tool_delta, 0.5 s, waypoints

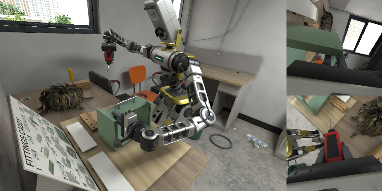R -248 232 1104, 8 84 -54, -99 2 -13, 42. L -106 362 538, -71 0 71, 0 -100 0, 16. Base. Camera 533, 3 43 90, 100 -6 0

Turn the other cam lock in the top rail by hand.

R500500499500500500490 L498498500500541500484 B500500500
